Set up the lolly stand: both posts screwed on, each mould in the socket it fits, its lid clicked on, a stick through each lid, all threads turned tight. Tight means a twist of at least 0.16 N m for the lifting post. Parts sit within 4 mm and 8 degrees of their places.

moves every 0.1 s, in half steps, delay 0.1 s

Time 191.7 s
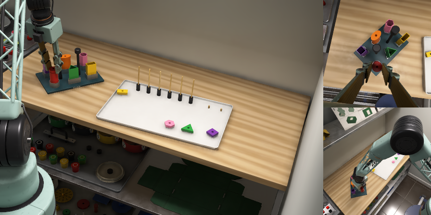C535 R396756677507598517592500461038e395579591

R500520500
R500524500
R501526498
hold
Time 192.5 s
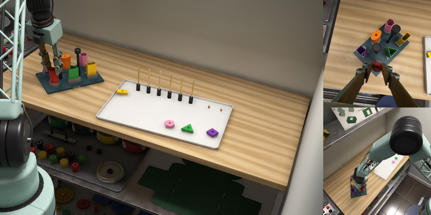C535 R396757677507598518592501461038e395579592

R501478498
R500472500498500499500
R500480500
R500488500
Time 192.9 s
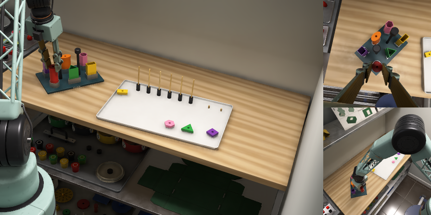C535 R396753677507598517592500461038e395577590

hold
hold
R502500501
hold
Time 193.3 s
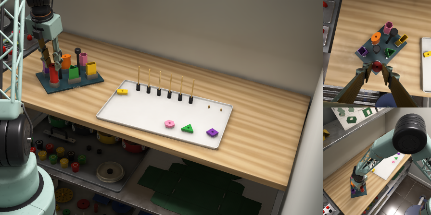C535 R396752677507598517592500461038e395577589

hold
hold
R500514500
R500526500
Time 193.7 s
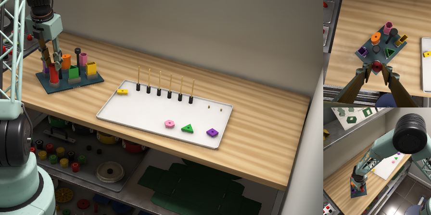C535 R396752677507598517592500461038e395577589

R500528500
R500518500500500500511
hold
hold
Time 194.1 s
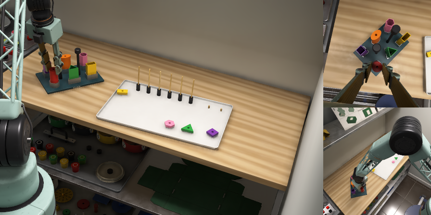C535 R396757677507598517592500460046e395579592

R498500499
hold
hold
hold
R503474499
